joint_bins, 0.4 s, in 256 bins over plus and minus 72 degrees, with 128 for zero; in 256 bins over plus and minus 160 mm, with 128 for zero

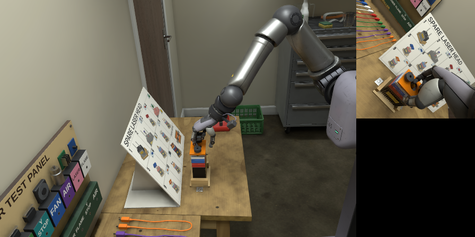R joints 147 3 22 107 -79 -27 90, 536 -52 155, 0 -1 -100, 99 -14 0, 22, tips 13 15 105, 13 64 105, 5 36 62, -8 34 55. Torso joints 748. Base. Camera 586 770 734, 3 -87 -49, -100 2 -10

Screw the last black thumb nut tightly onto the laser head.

113 156 145 121 131 135 59 61 128 130 128 128 127 128 128 128 128 128 127 129 128 128 128 128
